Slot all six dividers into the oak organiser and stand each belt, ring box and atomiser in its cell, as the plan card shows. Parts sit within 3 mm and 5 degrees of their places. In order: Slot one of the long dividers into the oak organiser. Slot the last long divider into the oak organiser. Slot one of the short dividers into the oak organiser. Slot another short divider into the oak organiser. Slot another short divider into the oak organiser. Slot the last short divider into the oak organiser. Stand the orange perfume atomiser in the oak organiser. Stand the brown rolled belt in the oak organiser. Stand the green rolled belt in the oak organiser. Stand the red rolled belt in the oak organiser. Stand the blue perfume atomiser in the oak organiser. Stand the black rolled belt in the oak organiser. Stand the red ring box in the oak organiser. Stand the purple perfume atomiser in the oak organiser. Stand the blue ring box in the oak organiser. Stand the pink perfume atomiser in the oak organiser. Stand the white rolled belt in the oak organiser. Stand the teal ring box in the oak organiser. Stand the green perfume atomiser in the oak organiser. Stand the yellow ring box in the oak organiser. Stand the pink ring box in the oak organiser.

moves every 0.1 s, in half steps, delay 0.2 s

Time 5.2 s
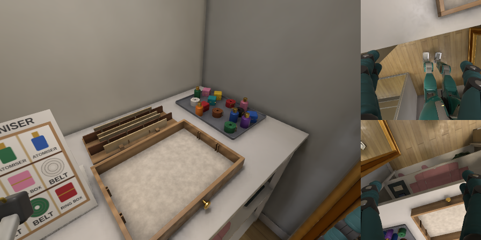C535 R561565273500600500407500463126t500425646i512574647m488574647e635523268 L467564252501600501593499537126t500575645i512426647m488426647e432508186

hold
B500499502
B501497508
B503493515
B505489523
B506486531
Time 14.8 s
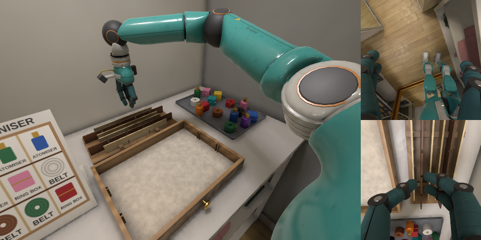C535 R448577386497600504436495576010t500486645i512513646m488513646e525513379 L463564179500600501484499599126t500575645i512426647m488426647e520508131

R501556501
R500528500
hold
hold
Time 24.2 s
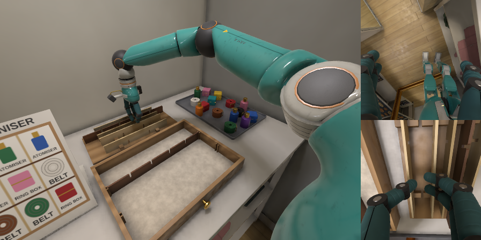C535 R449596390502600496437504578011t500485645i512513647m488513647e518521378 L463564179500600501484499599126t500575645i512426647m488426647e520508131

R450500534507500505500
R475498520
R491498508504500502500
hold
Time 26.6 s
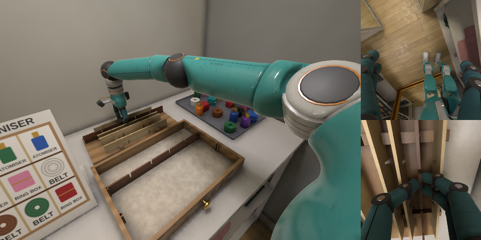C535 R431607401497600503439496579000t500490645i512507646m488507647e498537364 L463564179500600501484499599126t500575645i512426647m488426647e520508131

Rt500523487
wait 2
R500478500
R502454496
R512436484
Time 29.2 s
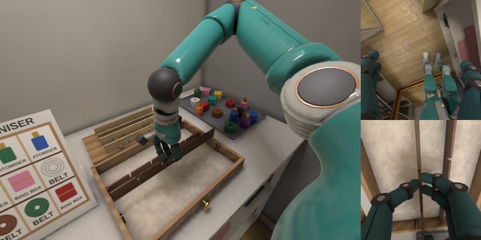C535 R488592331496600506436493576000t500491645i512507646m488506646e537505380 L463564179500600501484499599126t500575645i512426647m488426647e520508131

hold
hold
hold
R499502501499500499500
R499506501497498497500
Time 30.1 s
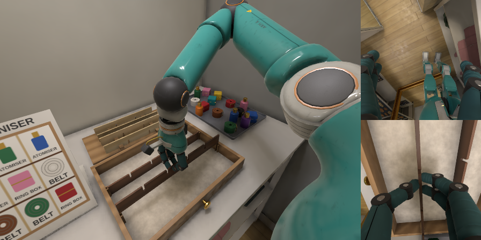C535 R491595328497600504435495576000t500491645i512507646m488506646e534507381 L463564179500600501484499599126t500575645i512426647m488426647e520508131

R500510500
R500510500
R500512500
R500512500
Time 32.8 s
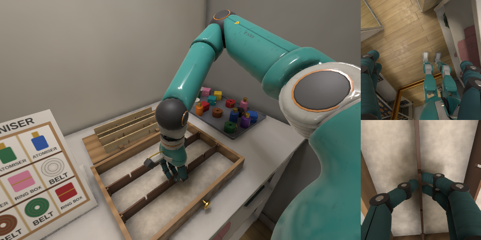C535 R491606328497600505435495576004t500488645i512509646m488509647e529514381 L463564179500600501484499599126t500575645i512426647m488426647e520508131

Ri500503501
R499486501t500499501
R497464506i500502500m500502500
R490454522t500499500i500502500
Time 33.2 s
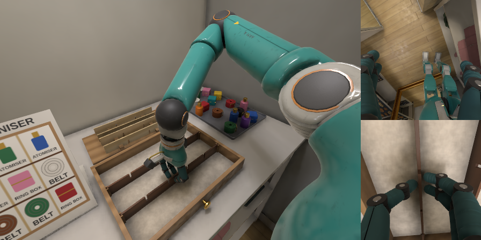C535 R491607328498600505435495576010t500485645i512513646m488513646e529514381 L463564179500600501484499599126t500575645i512426647m488426647e520508131

R482454543t500499500
R474468569500502500500
R470486589
R467498600499502501500
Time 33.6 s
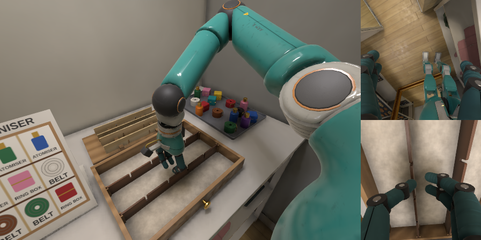C535 R488598332497600505435495576013t500484645i512515646m488515646e535508381 L463564179500600501484499599126t500575645i512426647m488426647e520508131

R462500601
R454500595501502501500
R442500588501502501500
R431500579
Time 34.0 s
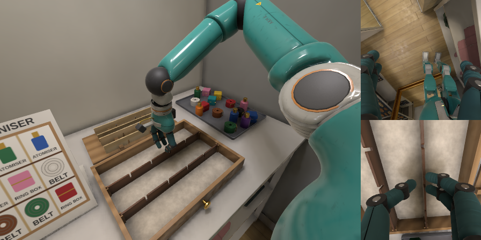C535 R481596352497600504436495577014t500484645i512515646m488515646e542502380 L463564179500600501484499599126t500575645i512426647m488426647e520508131

R423500573500502500500
R419500565
R418500561501502501500
R431500552e451530493
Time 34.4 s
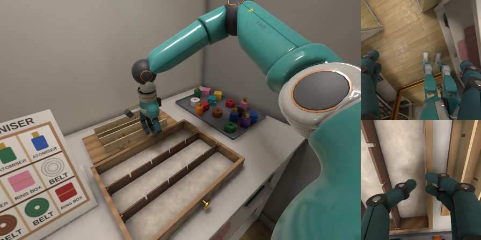C535 R467596370497600503437496578014t500484645i512515646m488515646e536507381 L463564179500600501484499599126t500575645i512426647m488426647e520508131

R451500541e464518493
R470498527
hold
hold
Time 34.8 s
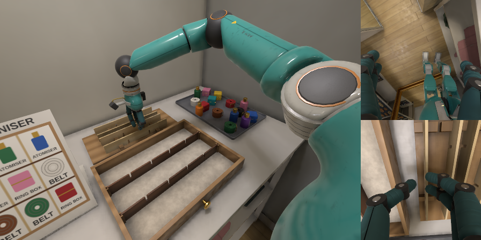C535 R452596381497600503438496578014t500484645i512515646m488515646e526514380 L463564179499600501484499599126t500575645i512426647m488426647e520508131

hold
R500502500
R499516501501502501500
R500530503
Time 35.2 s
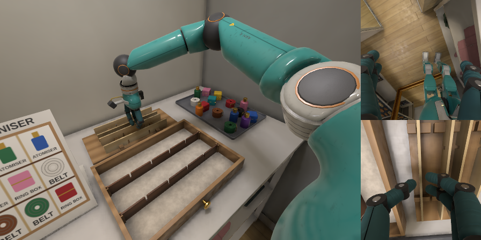C535 R451596382497600503438495578014t500484645i512515646m488515646e525515380 L463564179499600501484499599126t500575645i512426647m488426647e520508130

R500536503
R499536501
R500532500
R500524500
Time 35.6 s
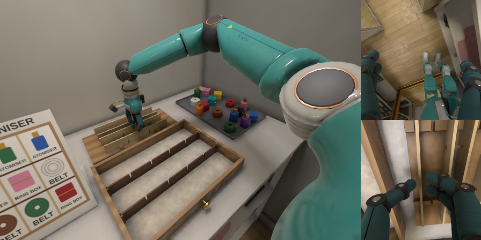C535 R451602382496600504439495579014t500484645i512515646m488515646e524517380 L463564179500600501484499599126t500575645i512426647m488426647e520508131

R500514500
hold
hold
Rt500504500i500496500m500496500
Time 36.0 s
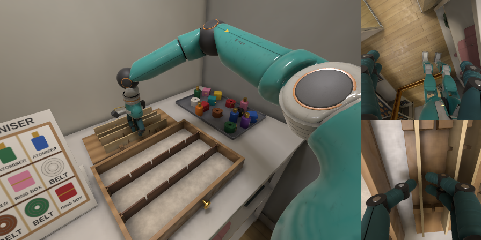C535 R451607382497600504439495579014t500484645i512515646m488515646e523519379 L463564179500600501484499599126t500575645i512426647m488426647e520508131

hold
Rt500505500i500496500m500495500
Rt500505500i500495500m500495500
Rt500504500m500495500
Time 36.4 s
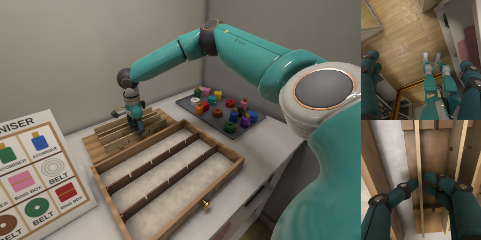C535 R451607382496600504439495579008t500487645i512512646m488512646e523519379 L463564179500600501484499599126t500575645i512426647m488426647e520508131

Rt500499500i500495500m500495500
Rt500501500i500499500m500499500
Rt500511495i500493497m500493496
Rt500521489i500488493m500487493
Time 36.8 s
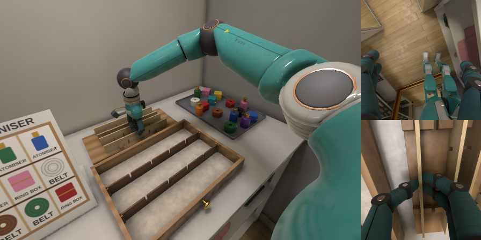C535 R451607382496600504439495579003t500488646i512508647m488508647e523519379 L463564179500600501484499599126t500575645i512426647m488426647e520508131

Rt500526485i500482490m500482490
Rt500524486i500483491
Rm500482491
Rt500523487
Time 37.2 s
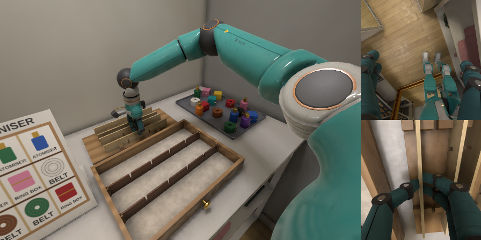C535 R451607382496600504439495579000t500492645i512508646m488507646e523519379 L463564179500600501484499599126t500575645i512426647m488426647e520508131

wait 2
R500478500
R501454499500498500500
R512436495500490500500
R523434490500482500500
R535450485500474500500
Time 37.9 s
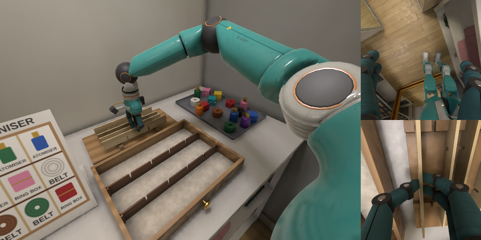C535 R451601382496600504437494578000t500492645i512508646m488507646e524517380 L463564179500600501484499599126t500575645i512426647m488426647e520508131

R543472482500468500500
R546486482500464500500
R545486481500462500500
R546488480500462500500
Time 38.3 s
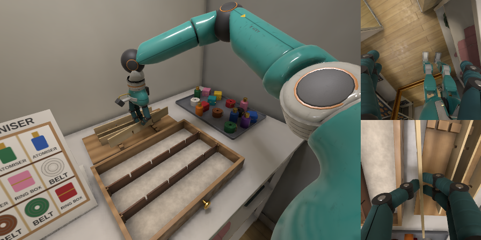C535 R459591379495600504423494563000t500492645i512508646m488507646e532510381 L463564179500600501484499599126t500575645i512426647m488426647e520508130

R548488481500464500500
R548490481500464500500
R545492481500464500500
R545494481500464500500
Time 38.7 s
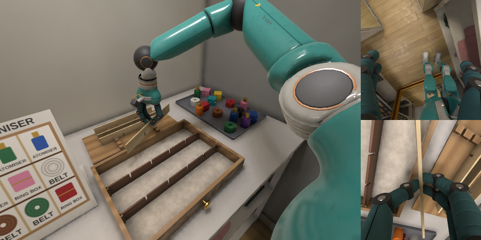C535 R469589375493600503408493539000t500492645i512508646m488507646e542503380 L463564179500600501484499599126t500575645i512426647m488426647e520508131

R545494481500464500500
R546496482499464501500
R546500482499464501500e538484495
R545504481500464500500e536488495
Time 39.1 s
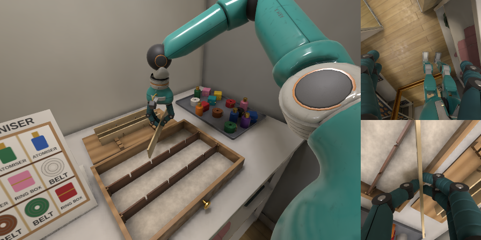C535 R479587371492600501401492513000t500492645i512508646m488507646e550497379 L463564179500600501484499599126t500575645i512426647m488426647e520508131

R545506481500464500500
R546510480499464499500
R545508481499464501500
R548510481500462500500
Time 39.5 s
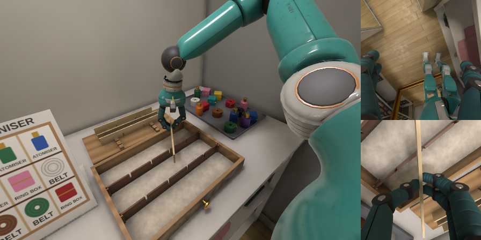C535 R489589367492600499401492486000t500492645i512508646m488507646e558494377 L463565179500600501484499599126t500575645i512426647m488426647e520508131

R546512482500464500500
R545512481500464500500
R545512481500464500500
R543510482499466499500
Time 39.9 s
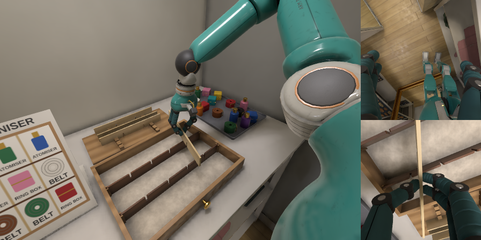C535 R499591363492600496409491459000t500492645i512508646m488507646e564491375 L463564179500600501484499599126t500575645i512426647m488426647e520508131

R539508484497470500500
R527510489499478501500
R516512494500486500500
R507510496
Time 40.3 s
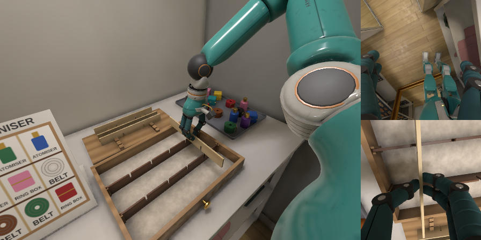C535 R508593360493600494421491439000t500492645i512508646m488507646e570488373 L463564179500600501484499599126t500575645i512426647m488426647e520508131

R501504499500498500500
hold
hold
R500502500
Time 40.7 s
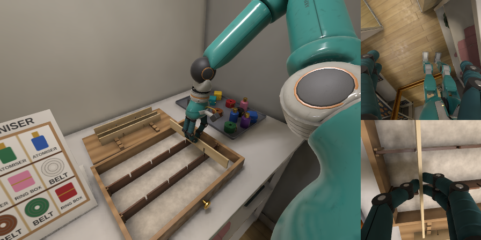C535 R509595359493600494424491435000t500492645i512508646m488507646e570488372 L463564179500600501484499599126t500575645i512426647m488426647e520508131

R499506501501500499500
R499510501
R499512501
R500512500
R500512500
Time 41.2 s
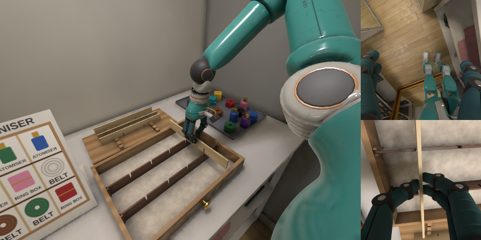C535 R509596359494600494424491435000t500492645i512508646m488507646e569489373 L463564179500600501484499599126t500575645i512426647m488426647e520508131

R500510500
R500510500
R500510500
R500512500
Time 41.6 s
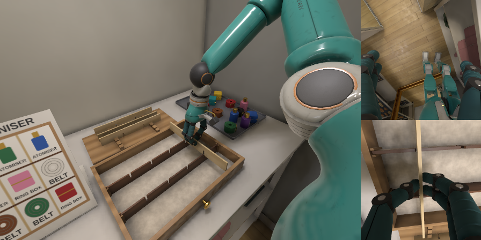C535 R509598359494600494424491435000t500492645i512508646m488507646e567489374 L463564179500600501484499599126t500575645i512426647m488426647e520508131

R501512499
R501512499
R500510500
R500510500
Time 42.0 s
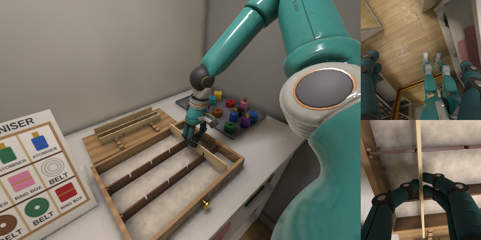C535 R509601359494600494424491435000t500492645i512508646m488507646e565490374 L463564179500600501484499599126t500575645i512426647m488426647e520508131

R500512500
R500512500
R500512500
R500510500
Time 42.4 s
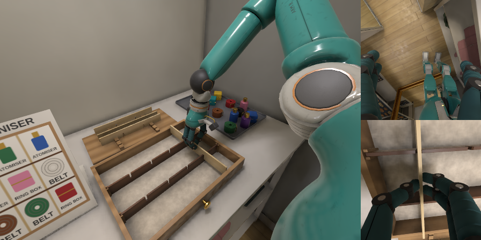C535 R509603359494600494424492435000t500492645i512508646m488507646e563491375 L463564179500600501484499599126t500575645i512426647m488426647e520508131

R500510500
R500512500
R500510500
hold
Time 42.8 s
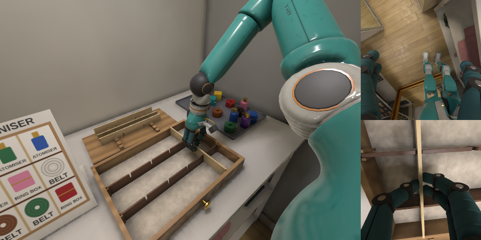C535 R509606359494600494424491435000t500492645i512508646m488507646e561492376 L463564179500600501484499599126t500575645i512426647m488426647e520508131

hold
hold
Rt500513494i500490496m500489495
Rt500501500i500499500m500499500
Rt500499500i500501500m500501500
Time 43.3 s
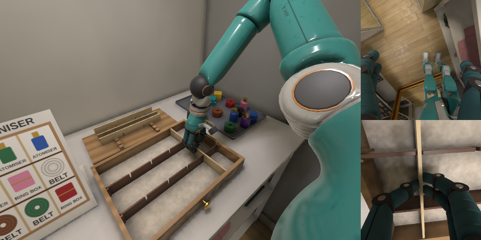C535 R509607359494600494424491435000t500492645i512508646m488507646e560492376 L463564179500600501484499599126t500575645i512426647m488426647e520508131

Rt500498500i500502500m500503500
Rt500497499i500503499m500503499
Rt500497499i500503499m500503499
hold
Ri500502501m500503501
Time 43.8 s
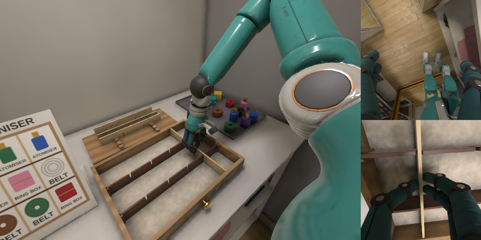C535 R509607359494600494424491435005t500488645i512510646m488510646e560492376 L463564179500600501484499599126t500575645i512426647m488426647e520508131

R499490501500498500500t500498501i500502501
R497470503e526494493
R488454508500494500500i500501500m500501500e536492492
R476450519499484501500
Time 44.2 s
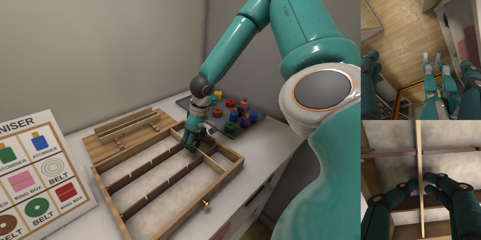C535 R509607359494600494424491435010t500486644i512513646m488513646e561492376 L463564179500600501484499599126t500575645i512426647m488426647e520508131

R463460534497474503500
R455480546496466504500
R455496552496464504500
R453500556493464504500
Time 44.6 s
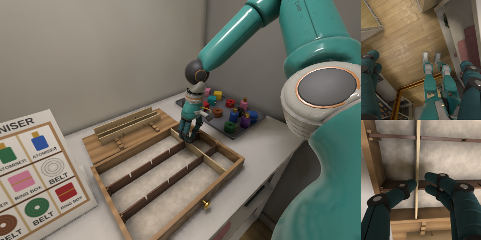C535 R504596363493599493432490427012t500485645i512514646m488514646e566491375 L463564179500600501484499599126t500575645i512426647m488426647e520508131

R452500554493464504500
R453502553496462504500
R452502551497462503500
R449500548497464503500
